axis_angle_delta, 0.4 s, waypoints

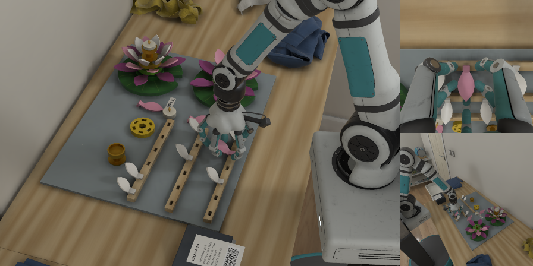R 367 -192 48, 0 0 -100, 94 34 0, 58, tips 0 -40 147, 38 -13 147, 15 20 147, -26 37 147, -25 -9 147. Base. Camera 429 962 1246, 0 -71 -71, -100 -3 3

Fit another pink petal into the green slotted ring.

position: 0.0 0.0 0.0; rotation: 0.02 -0.27 -0.96 0.2; gripper: 4.1; thumb: 0.0 0.0 0.0; index: 0.0 0.0 0.0; middle: -0.6 -0.6 -0.1; ring: 0.2 -0.2 0.0; little: 0.9 0.5 -0.2
base: 0.0 0.0 0.0
